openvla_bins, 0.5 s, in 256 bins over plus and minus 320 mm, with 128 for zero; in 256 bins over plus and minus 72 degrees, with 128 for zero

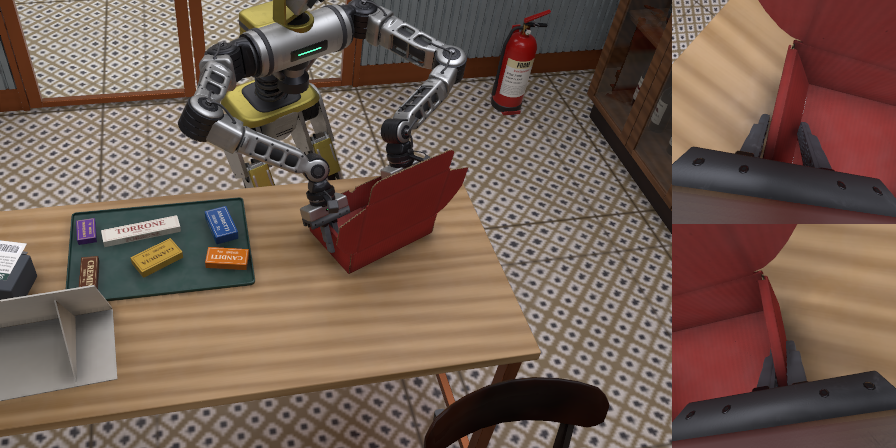R -5 55 1827, 22 90 37, -82 38 -43, 9. L 194 -47 1932, 21 89 40, -81 39 -44, 40. Base. Camera 1377, 5 -70 -71

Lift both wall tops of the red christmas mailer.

128 128 128 128 128 128 0 131 128 129 133 137 119 1 128 128 128
